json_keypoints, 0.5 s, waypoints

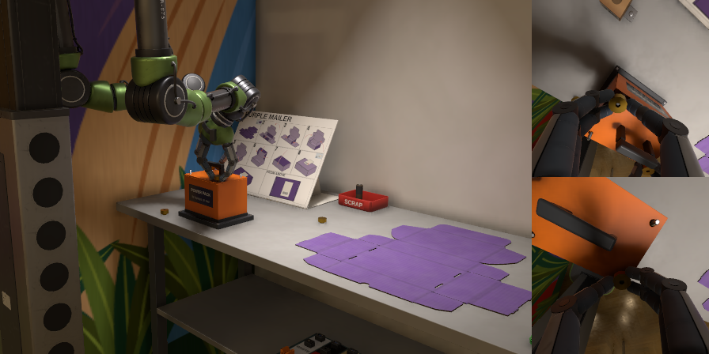R 381 -62 945, 1 0 -100, 54 -84 1, 14, tips 0 -16 144, 12 15 146, -12 15 146. L 466 61 943, 0 1 -100, 51 -86 -1, 14, tips 0 15 144, 12 -17 146, -12 -16 146. Base. Camera -584 -1236 1285, 68 70 -22, 72 -70 1
{"right": {"points": [380.8, -61.8, 1065.2, 372.2, -47.7, 945.1, 390.7, -76.4, 945.3], "thumb": [0.0, -16.1, 143.7], "index": [11.5, 15.2, 145.5], "middle": [-11.5, 15.1, 145.6]}, "left": {"points": [466.0, 59.5, 1063.1, 474.4, 45.9, 942.9, 456.9, 75.4, 943.3], "thumb": [0.0, 15.1, 143.9], "index": [11.5, -16.8, 145.6], "middle": [-11.5, -15.9, 145.7]}, "base": [0.0, 0.0, 0.000]}

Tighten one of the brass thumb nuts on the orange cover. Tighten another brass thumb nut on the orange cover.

{"right": {"points": [382.8, -62.0, 1065.8, 388.4, -53.3, 945.8, 379.1, -71.0, 945.8], "thumb": [0.0, -3.2, 138.8], "index": [11.5, 4.7, 141.8], "middle": [-11.5, 4.6, 142.0]}, "left": {"points": [463.4, 59.6, 1064.6, 458.8, 51.3, 944.6, 468.8, 68.8, 944.6], "thumb": [0.0, 2.0, 139.0], "index": [11.5, -5.4, 141.8], "middle": [-11.5, -5.7, 141.7]}}
